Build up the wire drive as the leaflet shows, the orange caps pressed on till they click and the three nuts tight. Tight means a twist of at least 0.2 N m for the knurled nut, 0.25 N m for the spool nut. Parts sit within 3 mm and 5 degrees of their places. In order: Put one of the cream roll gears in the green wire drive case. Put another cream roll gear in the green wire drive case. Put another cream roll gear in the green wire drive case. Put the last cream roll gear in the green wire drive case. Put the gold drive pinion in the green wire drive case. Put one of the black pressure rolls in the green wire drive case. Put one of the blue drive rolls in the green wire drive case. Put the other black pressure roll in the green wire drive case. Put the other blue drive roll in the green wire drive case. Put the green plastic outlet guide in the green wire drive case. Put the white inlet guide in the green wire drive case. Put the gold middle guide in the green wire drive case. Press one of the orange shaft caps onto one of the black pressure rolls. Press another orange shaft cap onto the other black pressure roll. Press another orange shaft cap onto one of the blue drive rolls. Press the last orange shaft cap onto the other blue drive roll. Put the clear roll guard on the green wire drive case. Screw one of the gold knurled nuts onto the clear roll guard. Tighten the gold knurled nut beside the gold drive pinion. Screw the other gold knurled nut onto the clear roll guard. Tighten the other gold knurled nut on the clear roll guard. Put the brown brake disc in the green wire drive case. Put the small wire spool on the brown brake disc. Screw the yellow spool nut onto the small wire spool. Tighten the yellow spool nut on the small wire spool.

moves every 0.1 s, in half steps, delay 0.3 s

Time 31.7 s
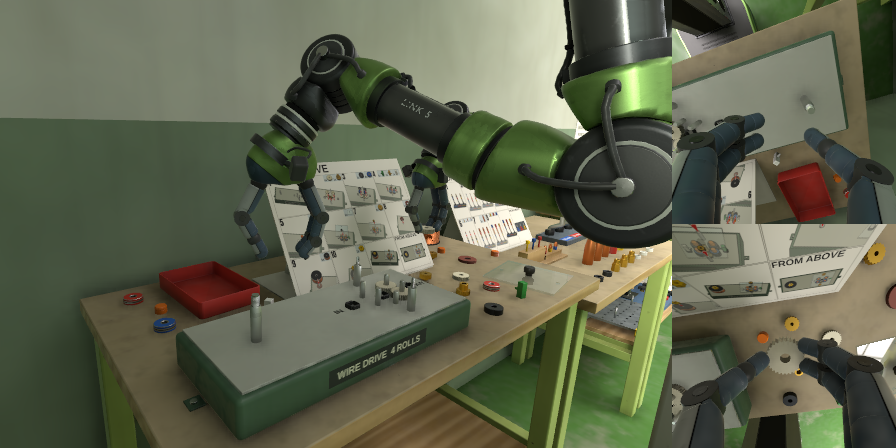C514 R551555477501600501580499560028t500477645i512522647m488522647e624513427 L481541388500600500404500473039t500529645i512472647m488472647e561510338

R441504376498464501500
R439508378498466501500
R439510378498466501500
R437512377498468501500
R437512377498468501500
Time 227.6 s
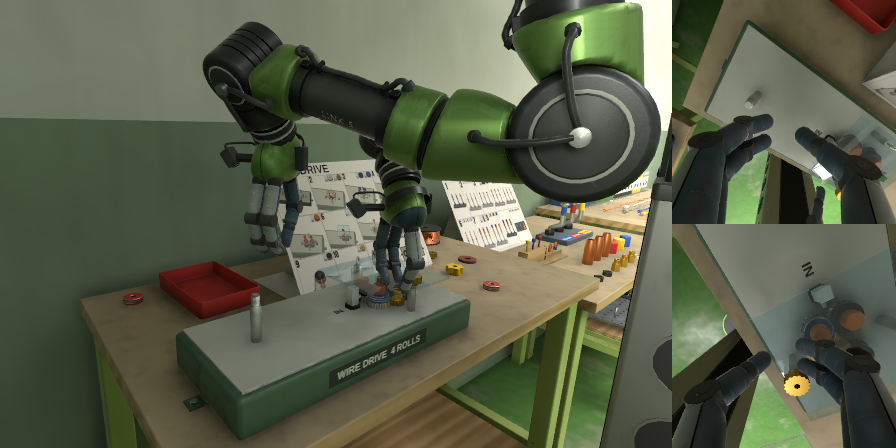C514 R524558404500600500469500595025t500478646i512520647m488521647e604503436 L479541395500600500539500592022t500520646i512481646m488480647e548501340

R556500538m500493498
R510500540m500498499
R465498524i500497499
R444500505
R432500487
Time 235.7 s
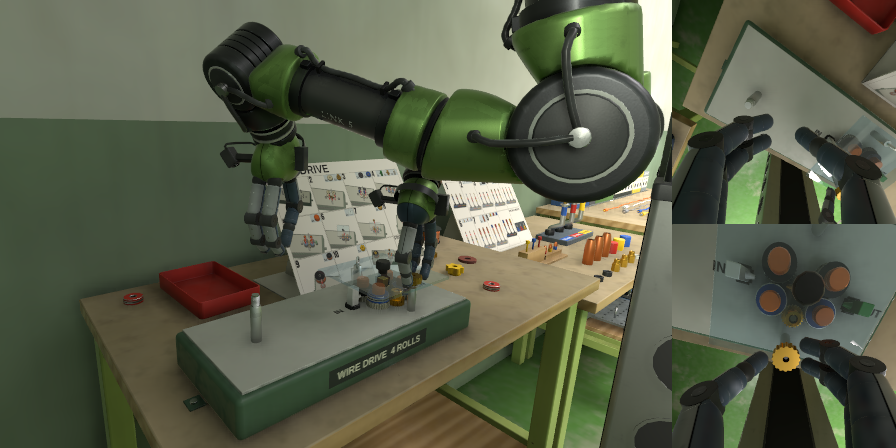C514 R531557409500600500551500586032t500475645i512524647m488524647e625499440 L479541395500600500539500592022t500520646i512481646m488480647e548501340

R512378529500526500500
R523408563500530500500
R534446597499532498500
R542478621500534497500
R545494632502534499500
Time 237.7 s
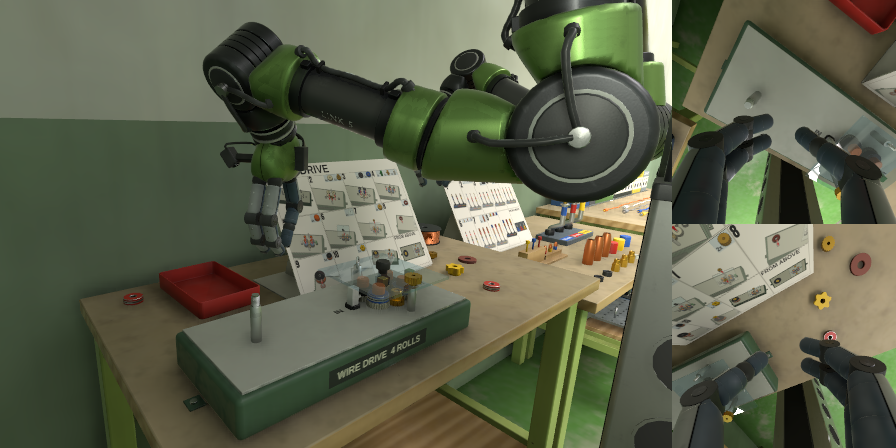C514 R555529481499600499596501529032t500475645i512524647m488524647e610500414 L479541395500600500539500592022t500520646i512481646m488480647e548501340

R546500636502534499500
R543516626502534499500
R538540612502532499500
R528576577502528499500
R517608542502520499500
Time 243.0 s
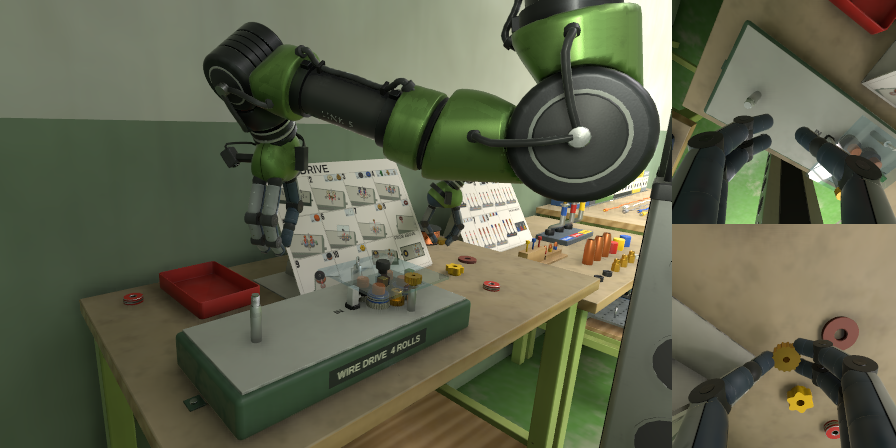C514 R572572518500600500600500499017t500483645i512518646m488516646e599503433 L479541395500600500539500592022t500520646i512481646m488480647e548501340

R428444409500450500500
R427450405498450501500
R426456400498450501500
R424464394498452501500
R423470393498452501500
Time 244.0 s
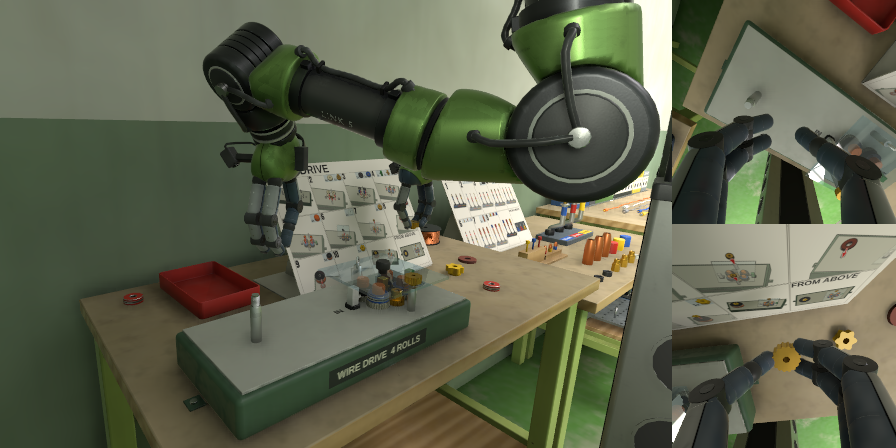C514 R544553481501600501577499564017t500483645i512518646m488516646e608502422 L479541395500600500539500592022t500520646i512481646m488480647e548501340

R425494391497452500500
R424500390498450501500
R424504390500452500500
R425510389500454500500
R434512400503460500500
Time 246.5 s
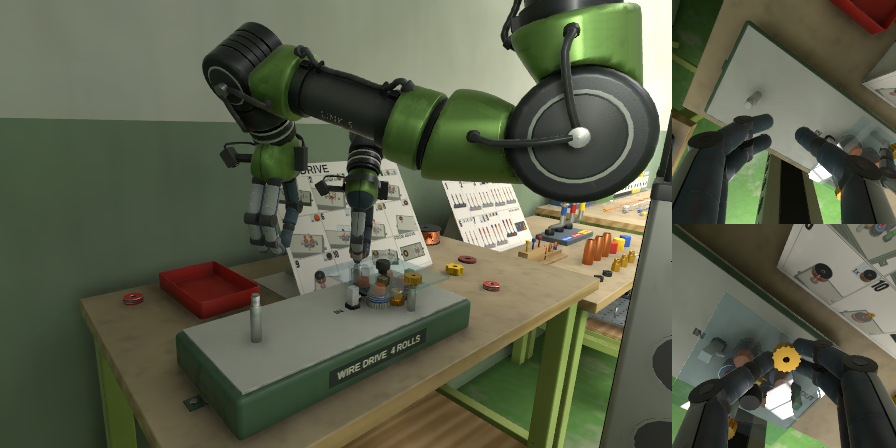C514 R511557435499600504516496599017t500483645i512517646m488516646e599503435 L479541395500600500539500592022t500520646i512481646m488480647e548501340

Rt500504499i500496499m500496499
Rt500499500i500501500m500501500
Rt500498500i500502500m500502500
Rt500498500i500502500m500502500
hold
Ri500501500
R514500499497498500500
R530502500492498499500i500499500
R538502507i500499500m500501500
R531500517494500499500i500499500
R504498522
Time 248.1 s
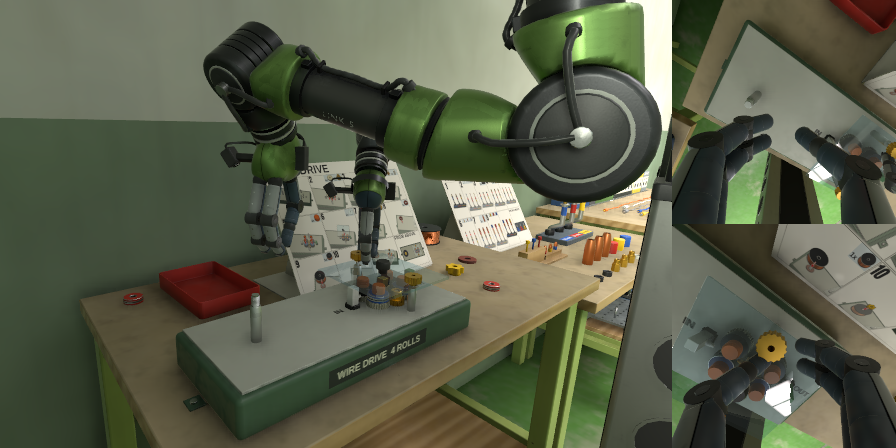C514 R514558437500600499515501599027t500476646i512520646m488520647e601503434 L479541395500600500539500592022t500520646i512481646m488480647e548501340

R488500464
R539498465500500500500t500501500
R581498474t500499500
R598498480
R578500501m500492498
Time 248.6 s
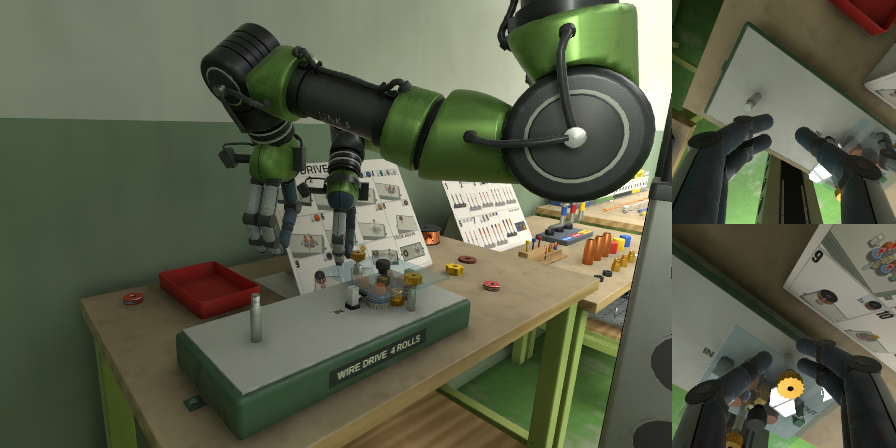C514 R503558435500600500516500599024t500480645i512520646m488520647e591503437 L478541395500600500539500592022t500520646i512481646m488480647e548501340

R541502527i500494499
R492500539i500494499m500499500
R460500533i500498500
R440500520
R430498513
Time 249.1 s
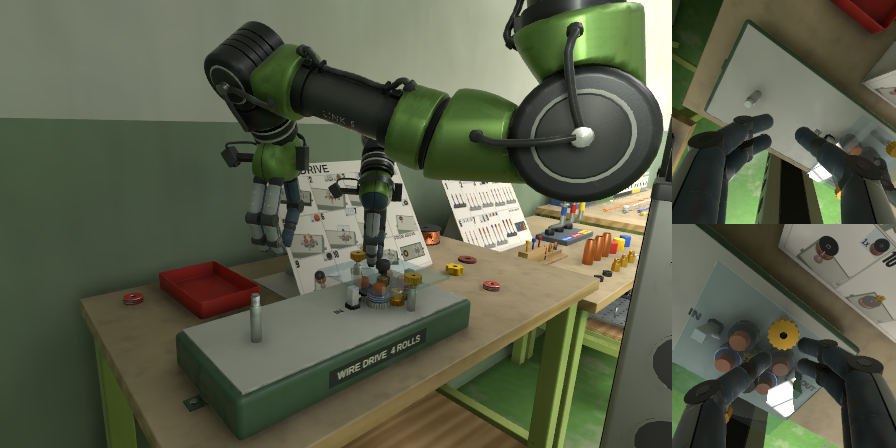C514 R517558435499600500516500599025t500479645i512521647m488520646e604503434 L479541395500600500539500592022t500520646i512481646m488480647e548501340

R432498499
R446498476t500508499
R491498464t500503500
R539498465t500501500
R579498475t500499500
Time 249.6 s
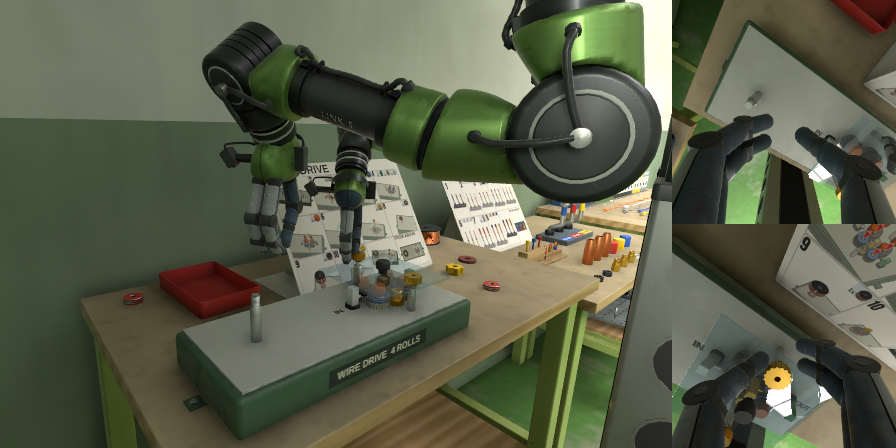C514 R505558438500600500516500599026t500477646i512520647m488521647e593503436 L479541395500600500539500592022t500520646i512481646m488480647e548501340

R598500480
R578500501m500492498
R541502527
R492500539i500494498m500499499
R460500533i500498499
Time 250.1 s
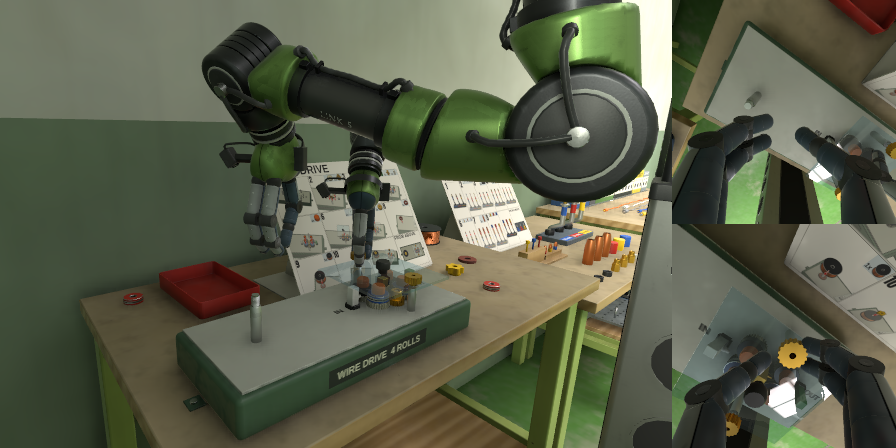C514 R514558433499600500516500599029t500479646i512527648m488523647e600503435 L479541395500600500539500592022t500520646i512481646m488480647e548501340

R440500520m500501500
R430498513
R432498499t500506499
R446500476t500508498
R489500463t500503499
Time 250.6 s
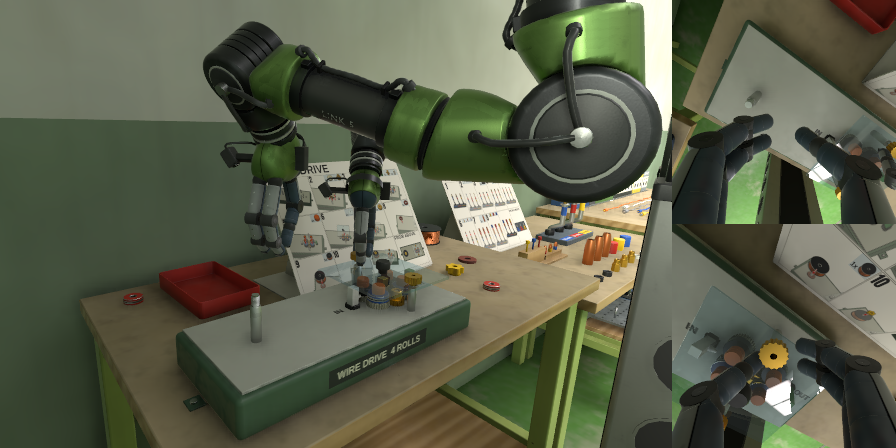C514 R511558438500600499515501599031t500472647i512520646m488520646e599503435 L479541394500600500539500592022t500520646i512481646m488480647e548501340

R539498465
R581496474t500499500
R598498480m500499500
R578500501m500492499
R541502527
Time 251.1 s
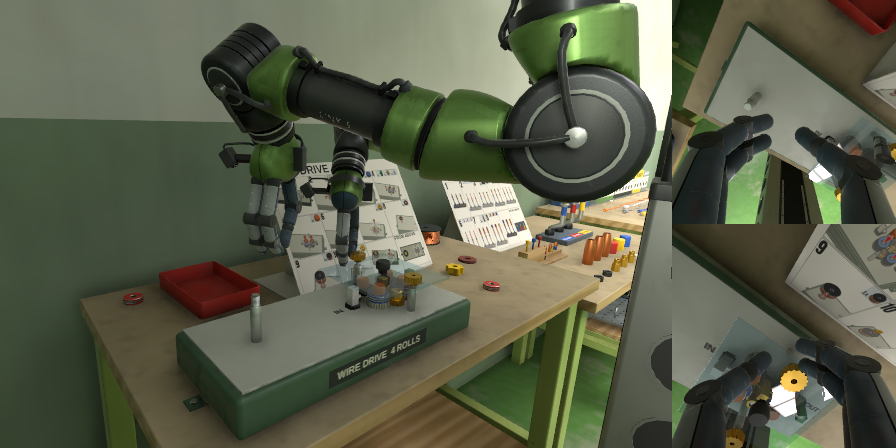C514 R506558434500600500516500599026t500479645i512520646m488525647e593503436 L479541395500600500539500592022t500520646i512481646m488480647e548501340

R492500539i500494499m500498500
R460500533i500498500
R440500520m500501500
R430498513
R432498499t500506499
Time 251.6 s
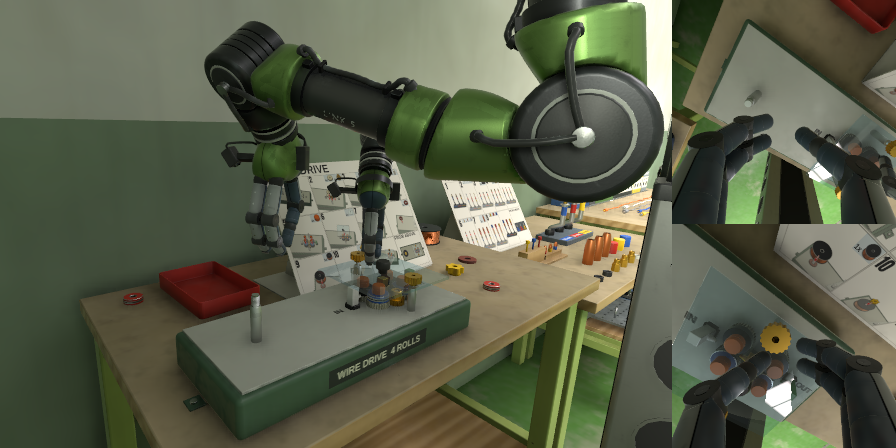C514 R516558437499600500516500599025t500478645i512520646m488520647e603503434 L479541395500600500539500592022t500520646i512481646m488480647e548501340

R446500476t500508499
R469500466t500503500
R487498473
Rt500499500
hold
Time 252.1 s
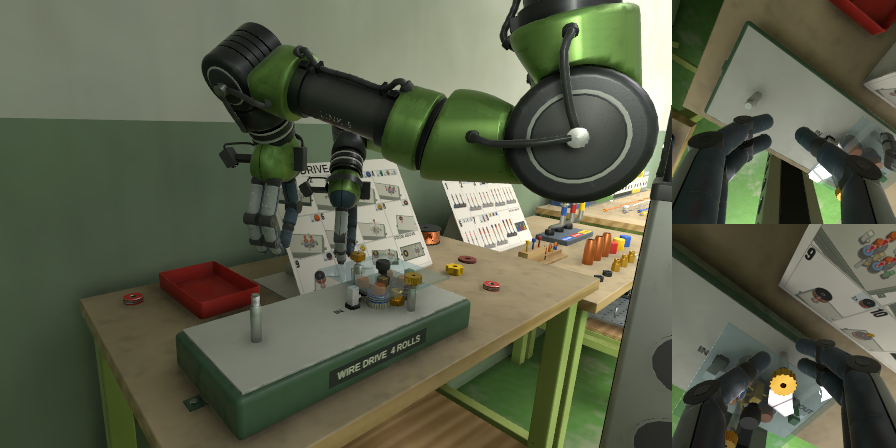C514 R503558436500600500516500599025t500479645i512520647m488521647e591503437 L479541395500600500539500592022t500520646i512481646m488480647e548501340

hold
hold
hold
hold
R503500500
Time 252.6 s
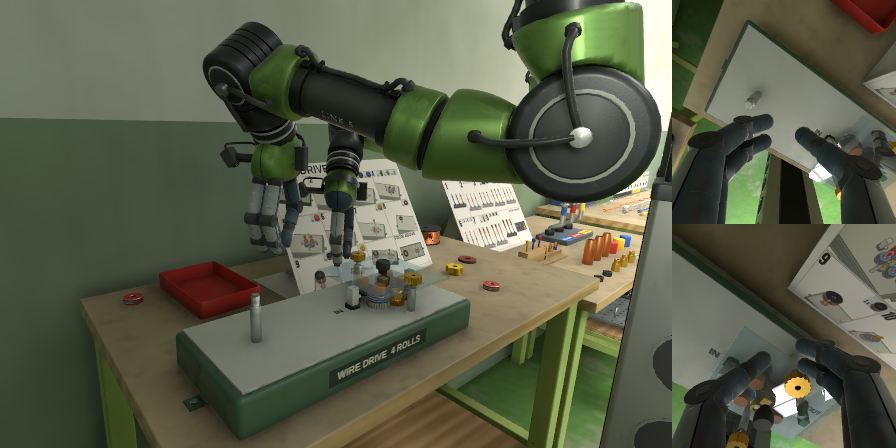C514 R502558434500600500516500599025t500478645i512520647m488521647e590503437 L479541395500600500539500592022t500520646i512481646m488480647e548501340

R503500500
hold
hold
R534498495
R566498490
R593498484
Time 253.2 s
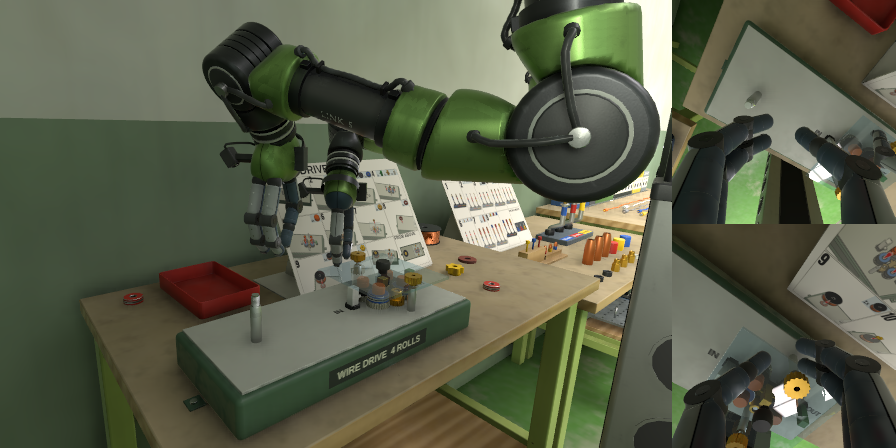C514 R502558434500600500516500599025t500478645i512520647m488521647e590503437 L479541395500600500539500592022t500520646i512481646m488480647e548501340

R600500486m500496499
R567498509500502500500m500492498
R529500531
R481498537m500499500
R452500529
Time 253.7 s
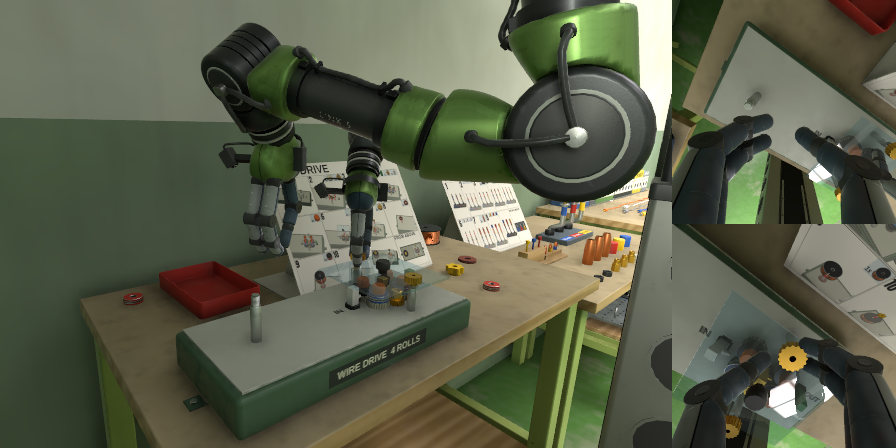C514 R513558433499600500516500599029t500478645i512526648m488523647e601503435 L479541395500600500539500592022t500520646i512481646m488480647e548501340

R436500519
R428498512
R434498493t500507499
R457498470t500508499
R505498464t500502500
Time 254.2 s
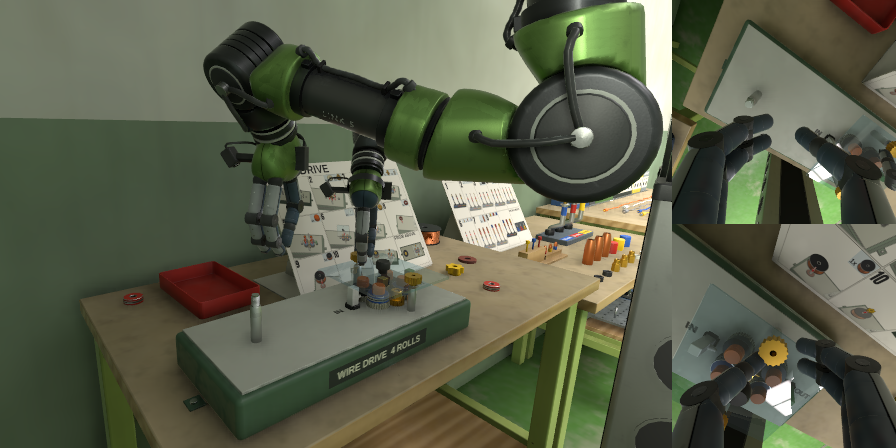C514 R512558438500600499516501599031t500472647i512520647m488520647e598503435 L479541394500600500539500592022t500520646i512481646m488480647e548501340

R553498467
R587498476t500499500
R598500483
R564500509500500500500m500493498
R527502532m500497499
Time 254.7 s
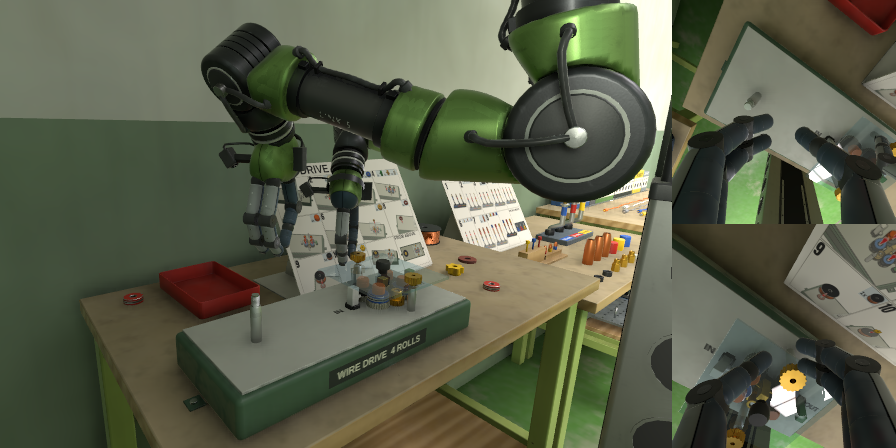C514 R505558434500600500516500599026t500479646i512520647m488523647e594503436 L479541395500600500539500592022t500520646i512481646m488480647e548501340

R479500539m500499500
R453500531
R436500519
R428498512
R434498493t500508498
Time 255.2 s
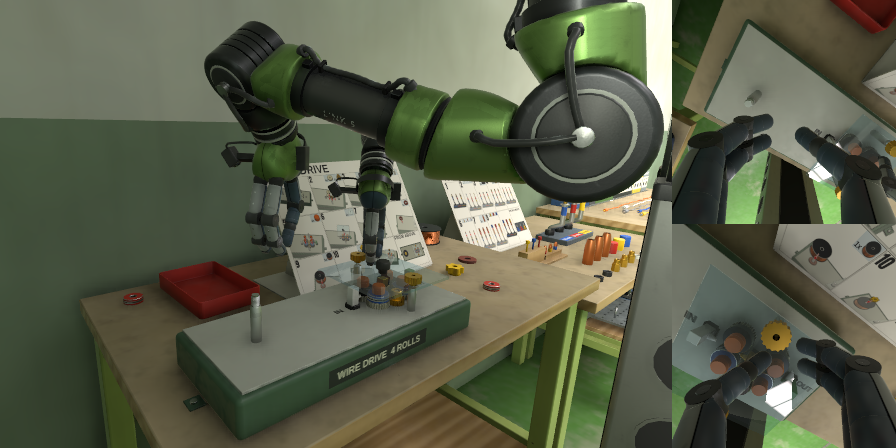C514 R516558436499600500516500599025t500479646i512521647m488520646e603503434 L479541395500600500539500592022t500520646i512481646m488480647e548501340

R457498470t500508498
R505498464t500502500
R553498467
R587498476
R598500483t500499500
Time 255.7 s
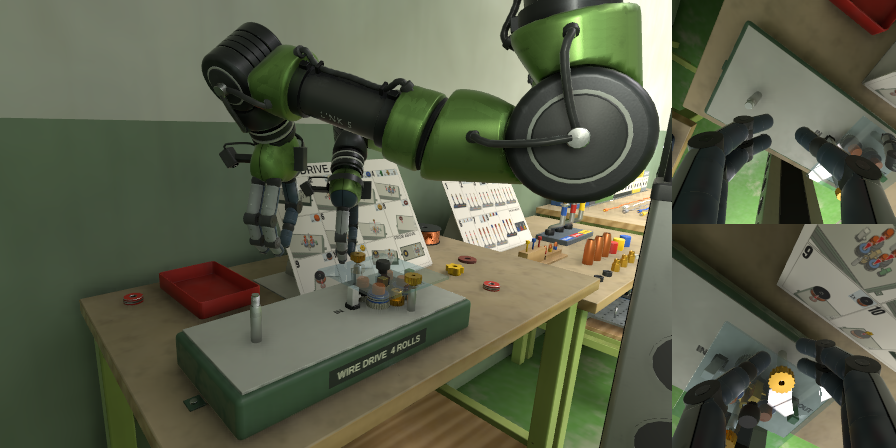C514 R503558437500600500516500599024t500479645i512520647m488520647e591503437 L479541395500600500539500592022t500520646i512481646m488480647e548501340

R566500507m500493498
R527500532
R480500540m500499500
R453500531
R436500519
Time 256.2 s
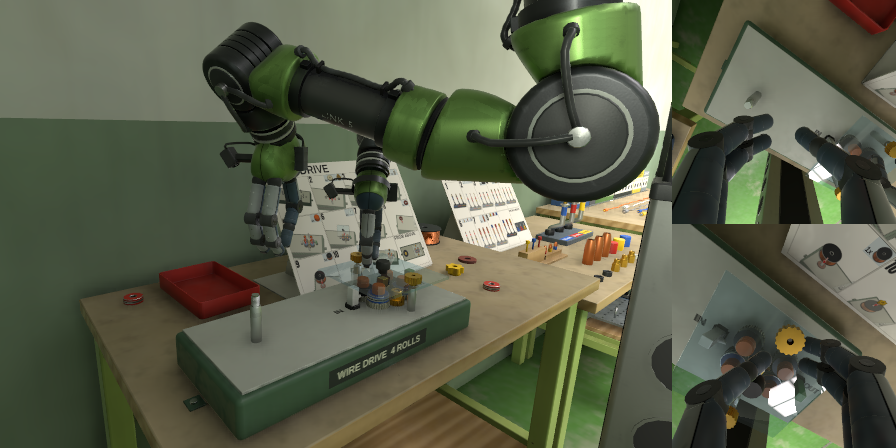C514 R516558433500600500516500599027t500479646i512523647m488521647e604503434 L479541395500600500539500592022t500520646i512481646m488480647e548501340

R427498510
R434500493t500508499
R458500472t500508498
R505498464t500502499
R553498467
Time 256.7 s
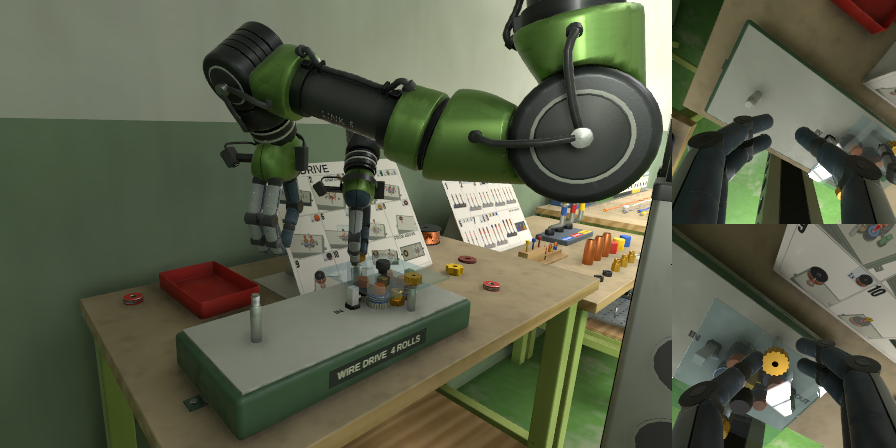C514 R508558438500600500516500599030t500473647i512520647m488520647e595503436 L479541394500600500539500592022t500520646i512481646m488480647e548501340

R587498476
R598500483m500497499
R564498509m500493498
R526500531
R479500539m500499500
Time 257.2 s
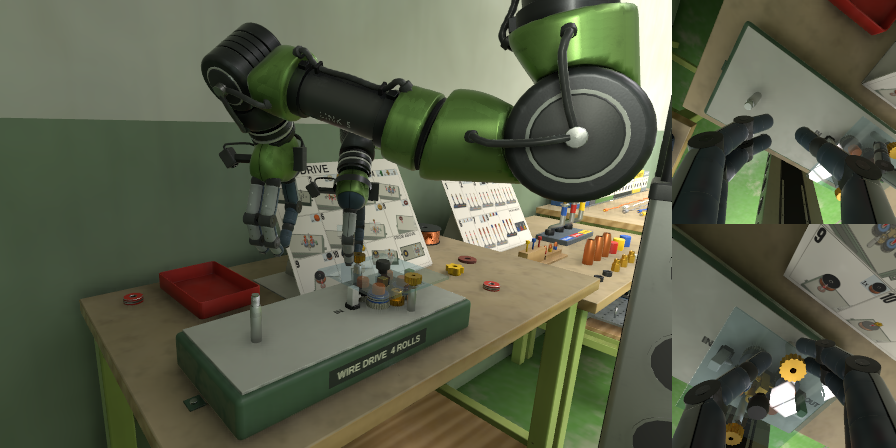C514 R509558434500600501516499599027t500479645i512520647m488527648e598503435 L479541395500600500539500592022t500520646i512481646m488480647e548501340

R453500531
R437500520
R428498512t500501500
R435500494t500507499
R451500472t500508499
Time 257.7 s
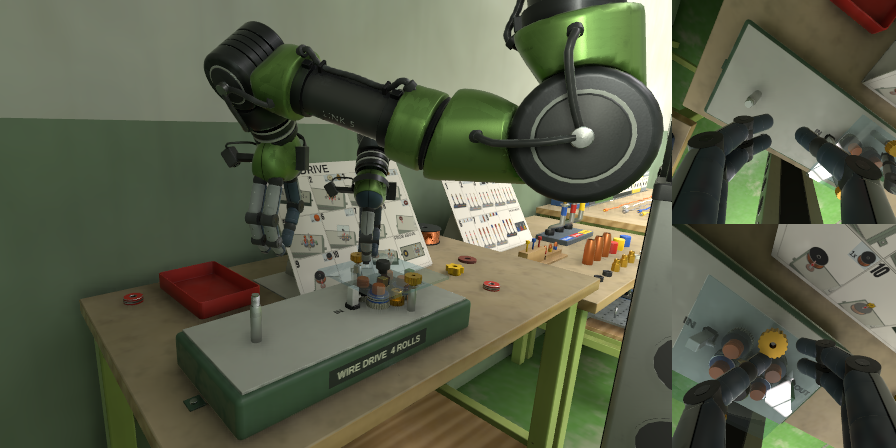C514 R514558437500600500516500599026t500477645i512520647m488520647e601503435 L479541395500600500539500592022t500520646i512481646m488480647e548501340

R473498468t500503500
Rt500501500
Rt500499500
hold
R502500499t500499500
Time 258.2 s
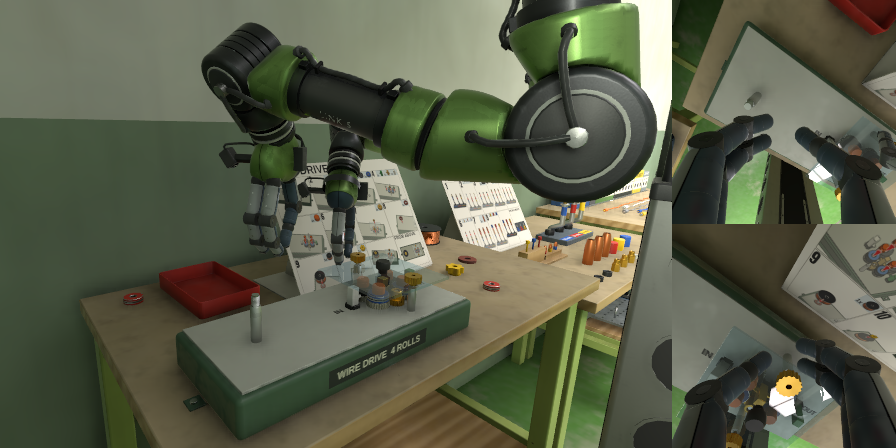C514 R502558436500600500516500599024t500480645i512520647m488520647e590503437 L479541395500600500539500592022t500520646i512481646m488480647e548501340

hold
hold
R534498495
R567498489
R593498484
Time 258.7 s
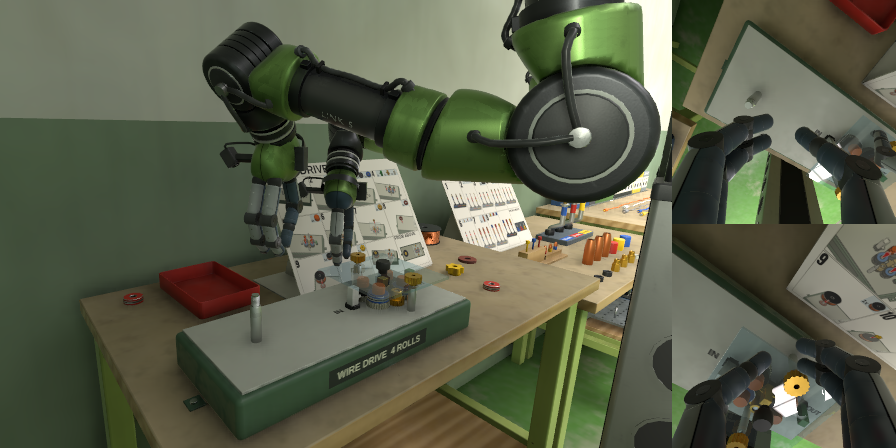C514 R502558434500600500516500599025t500479645i512520647m488520647e590503437 L479541395500600500539500592022t500520646i512481646m488480647e548501340

R600500486499500498500
R566500507m500492498
R527500529m500497499
R481500537
R453500531
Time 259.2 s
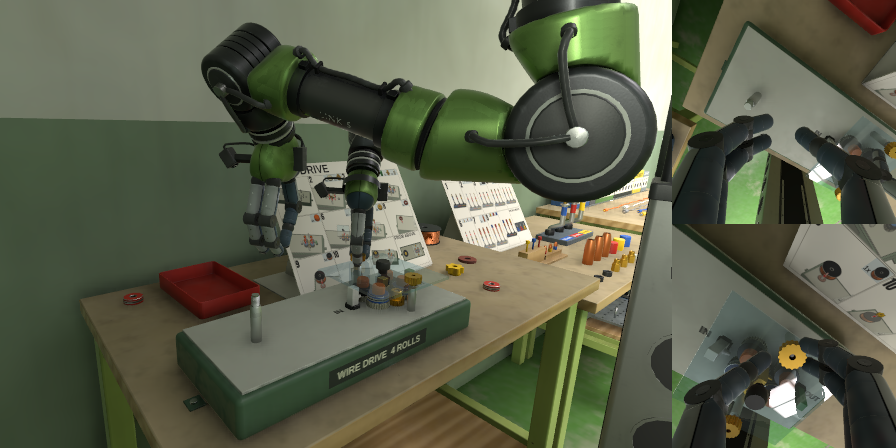C514 R513558433499600500516500599029t500479645i512526648m488523647e601503435 L479541395500600500539500592022t500520646i512481646m488480647e548501340

R436500519m500501500
R428498512
R432498494t500507499
R455500471t500507498
R505500464t500502499
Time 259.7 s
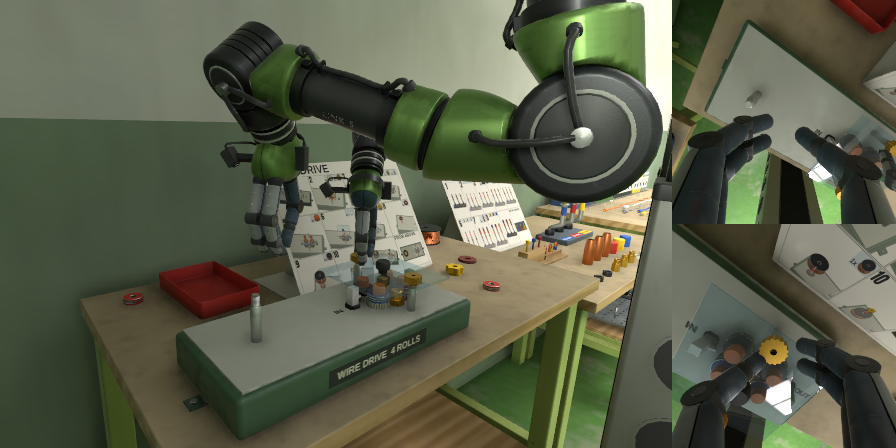C514 R512558437500600499516501599031t500472647i512520647m488520646e598503435 L479541394500600500539500592022t500520646i512481646m488480647e548501340

R553498467
R589498475
R597500482t500499501
R563500497m500492499
R521500511m500497499
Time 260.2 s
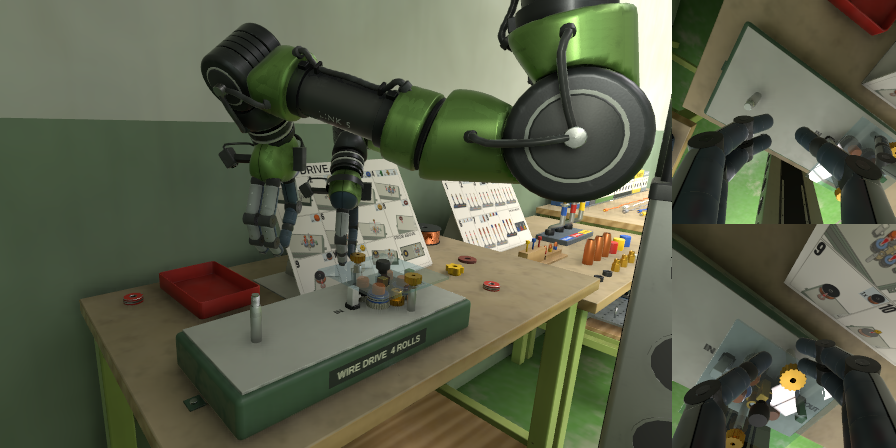C514 R505558434500600500516500599026t500479645i512520647m488524647e594503436 L479541395500600500539500592022t500520646i512481646m488480647e548501340

R476500518i500494499m500499500
R455500514i500498500
R462502506i500499500
R478500501
hold
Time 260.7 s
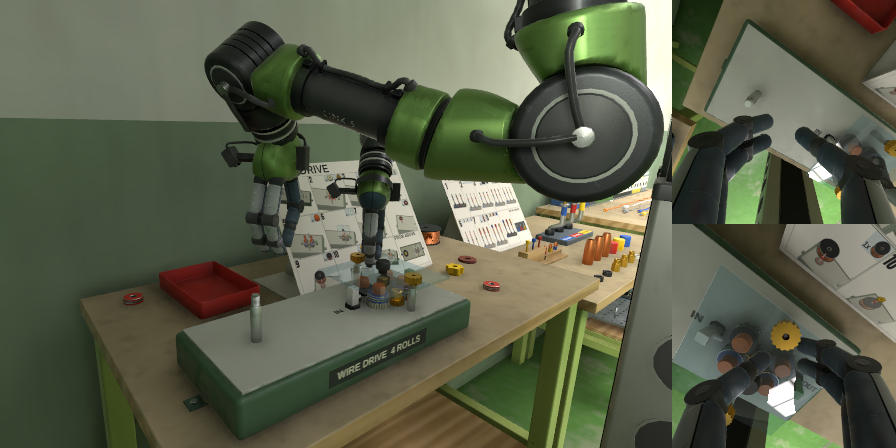C514 R516558434500600500516500599025t500478646i512521647m488520646e603503434 L479541395500600500539500592022t500520646i512481646m488480647e548501340

hold
hold
hold
Rt500505500i500495500m500496500
Rt500506500i500494500m500495500
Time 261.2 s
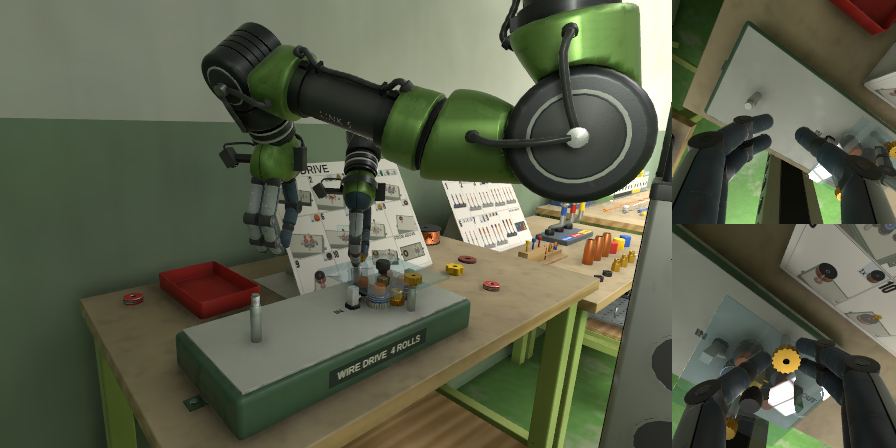C514 R510558435500600500516500599025t500478646i512520647m488521647e598503435 L479541395500600500539500592022t500520646i512481646m488480647e548501340

Rt500506500i500494500m500495500
Rt500502499i500498499m500499499
Rt500510496i500492497m500492497
R502500499t500519491i500486494m500485494
R502500499500502500500t500525487i500481491m500481492
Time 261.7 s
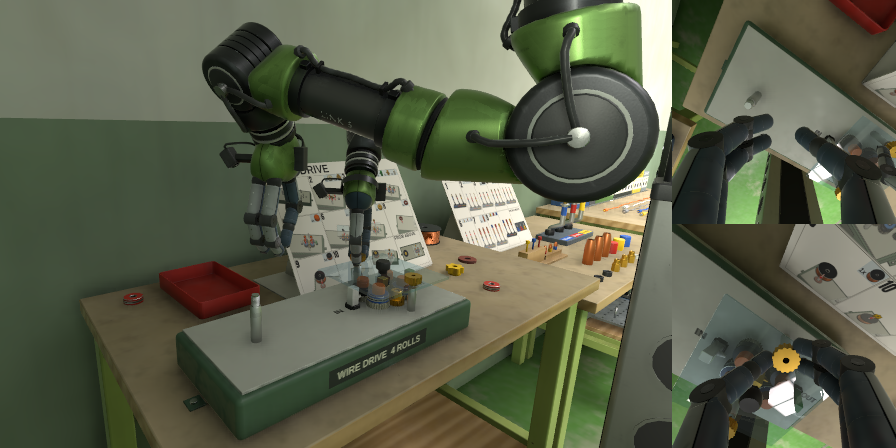C514 R510558435500600500516500599019t500481646i512517647m488519647e598503435 L479541395500600500539500592022t500520646i512481646m488480647e548501340

R500498500500512500500t500523488
R501498502500526500500t500523489m500481493
R501498502501536502500i500482493
R503498500501540502500
R503498500501540502500
R503498500500542500500
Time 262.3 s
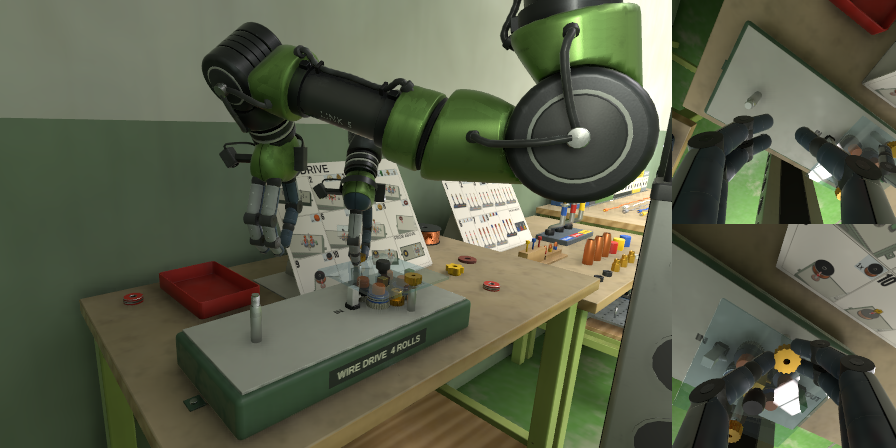C514 R510558435500600500525500597015t500484645i512515646m488517646e599503435 L479541395500600500539500592022t500520646i512481646m488480647e548501340

R503498500500542500500
R503498500498542501500
R504498499498534501500i500485493m500480491
R504498499498526501500
R503498498501518502500
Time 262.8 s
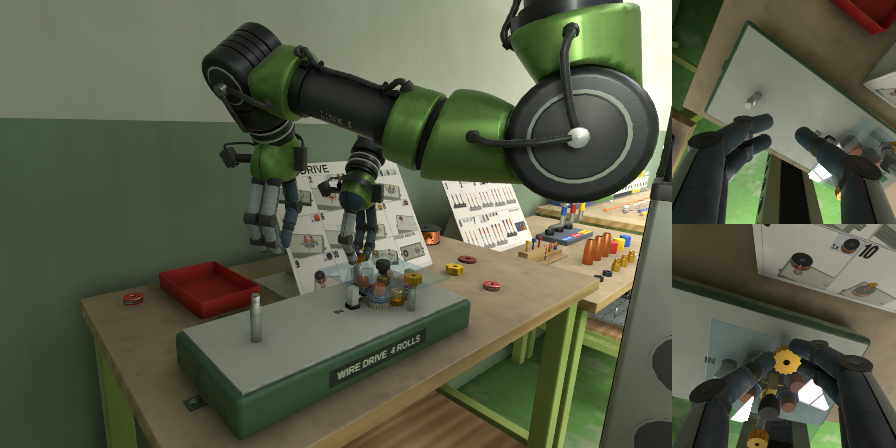C514 R510558435501600500551499586015t500484644i512514646m488518647e603503434 L479541395500600500539500592022t500520646i512481646m488480647e548501340

R503498498501516502500
R503498498500516500500
R503498498500516500500
R503498498500514500500
R503498498500514500500
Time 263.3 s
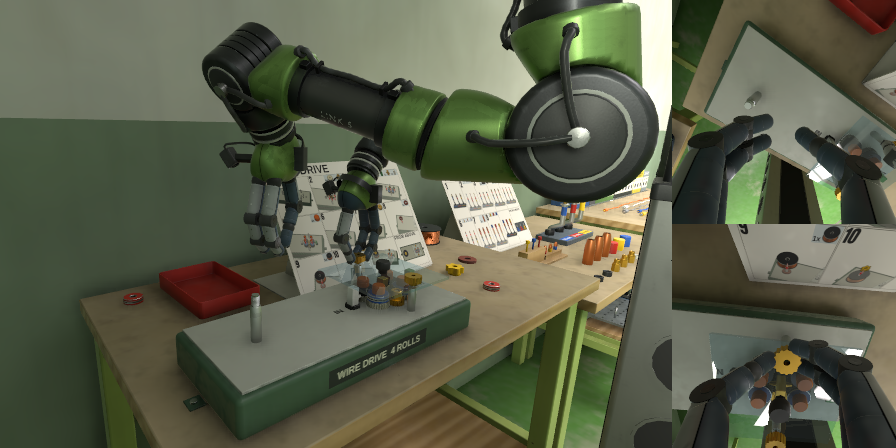C514 R510558435500600500565500576015t500484644i512513646m488518646e606503434 L479541395500600500539500592022t500520646i512481646m488480647e548501340

R503498498500514500500
R505498496500516500500
R505498496500516500500
R505498496500516500500
R505498496500516500500
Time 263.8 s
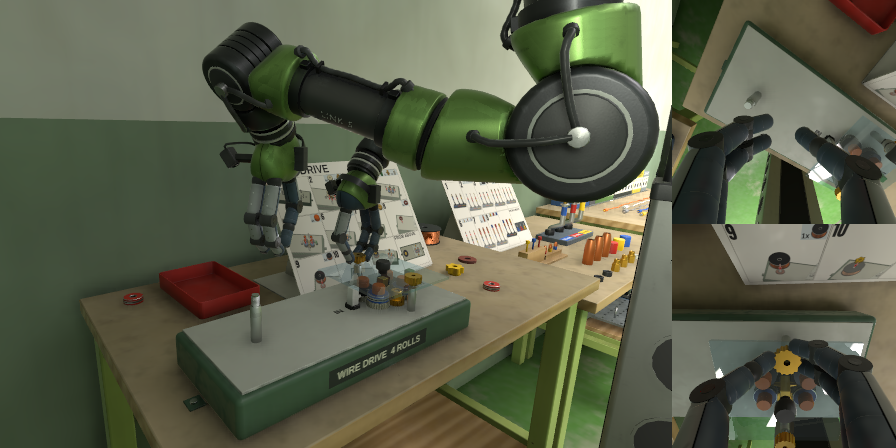C514 R510558435500600500572500570015t500484644i512513646m488518646e608503434 L479541395500600500539500592022t500520646i512481646m488480647e548501340

R502498499500498500500
hold
hold
hold
hold
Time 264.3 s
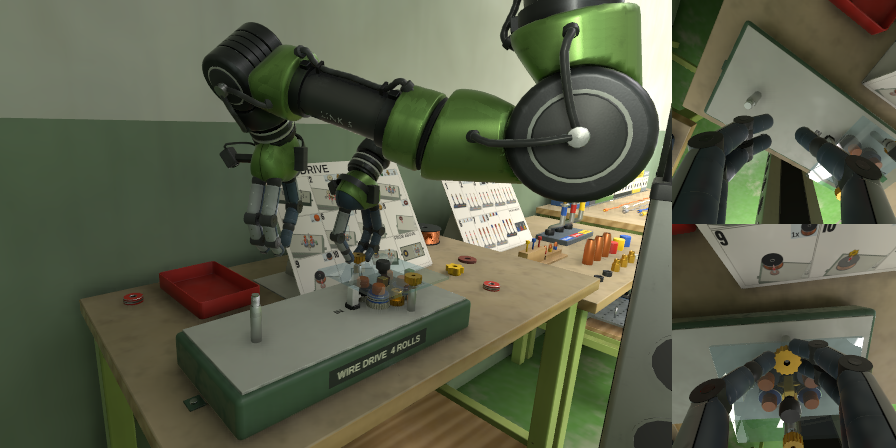C514 R510558436500600500576500565015t500484644i512513646m488518646e609503434 L479541395500600500539500592022t500520646i512481646m488480647e548501340

Rt500516493i500490496m500485494 L476500488500492500500
R503496498t500505499i500497499m500495499 L448500474500484500500
Rt500499500i500501500m500501500 L416498459500474500500
R504492499t500498500i500502500m500502500 L394498450500466500500
R507472502500504500500t500497500i500503500m500503500 L381498443500462500500
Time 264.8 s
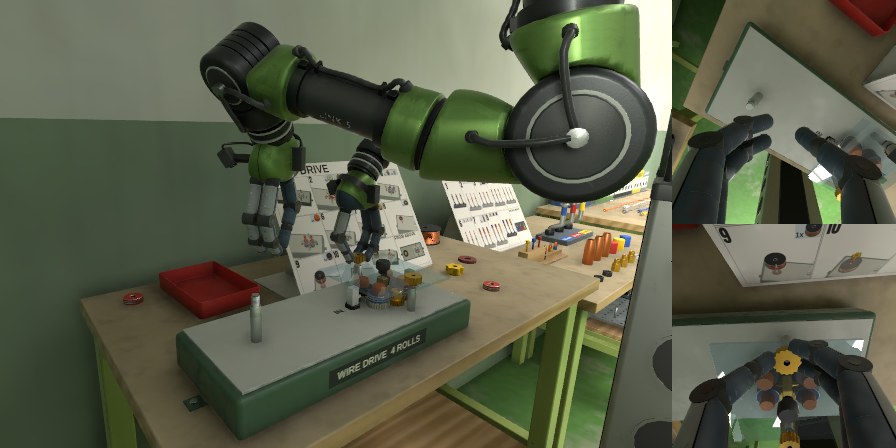C514 R510558436500600500574500567015t500484644i512514646m488518646e608503434 L477541394500600500537500593022t500520646i512481646m488480647e547501340

R516452511500506500500t500496500i500505500m500504500 L377498441498460501500
R539452538500512500500t500486500i500516500m500512500 L380498441500462503500
R568470566500516500500t500484500i500517500m500512500 L388498445500464503500
R591488589500518500500t500488500m500510500 L406498456498470501500
R601496599500518500500 L430498468498476501500
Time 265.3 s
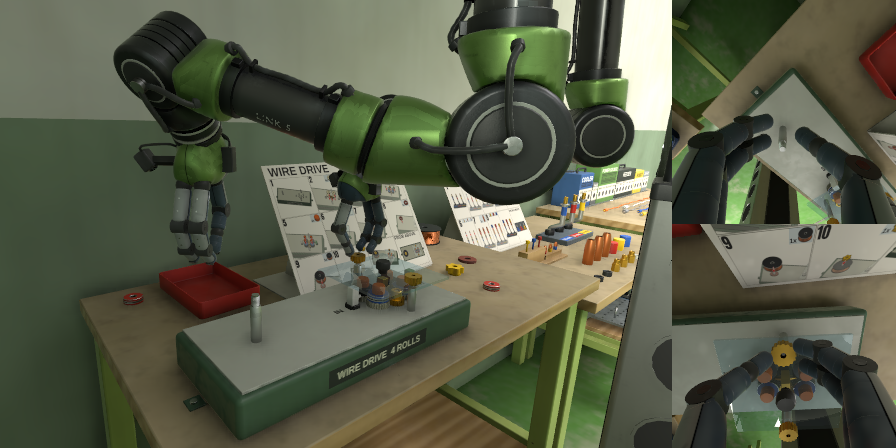C514 R511554437500600500576500565024t500479645i512518646m488523647e609503433 L454541384501600500513500599022t500520646i512481646m488480647e536503348

R603498602500518500500 L460498480
R604500604500518500500
R603500602502516499500 L495498496
R603500602502516499500
R602500604502518499500
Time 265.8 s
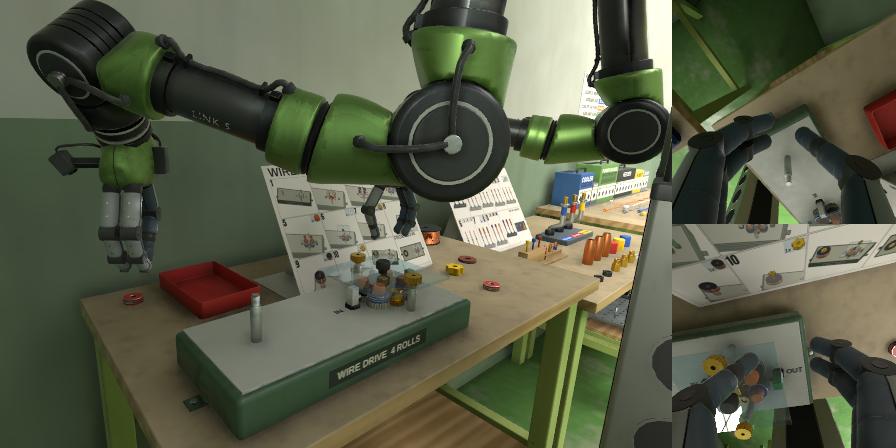C514 R529551455499600499584501555052t500465645i512534646m488534647e619500425 L438541376501600500495500600022t500520646i512481646m488480647e523503350

R603500605502518499500
R603500605502518499500
R603500605503518498500
R604500607503518498500
R606500606500516497500
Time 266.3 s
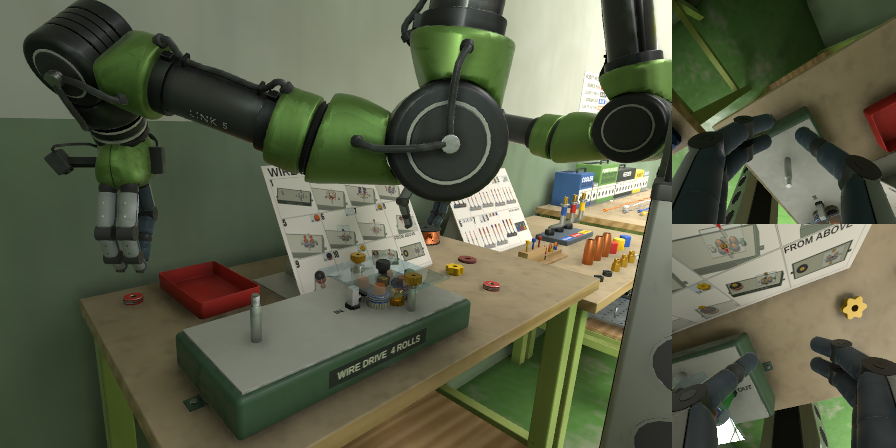C514 R550551476499600499590502544052t500465645i512534646m488534647e615499413 L437541376500600500495500600022t500520646i512481646m488480647e522503350

R606500606500516497500
R606500606500518497500
R604500604500518497500
R602506604502516499500
R589530590502506499500
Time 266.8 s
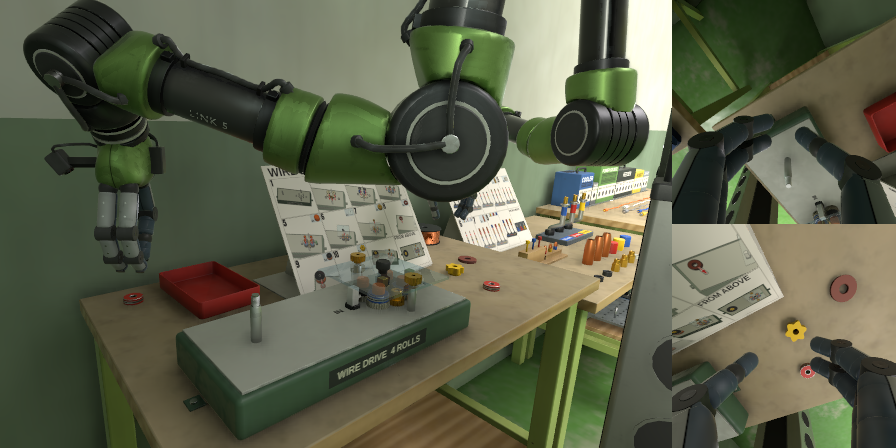C514 R571551498499600499594501533052t500465645i512534646m488534647e602502417 L437541376500600500495500600022t500520646i512481646m488480647e522503350

R573558573502494499500
R547590545500480497500
R524606522500470497500
R508600507502470499500
R502580499502474499500 L500500497
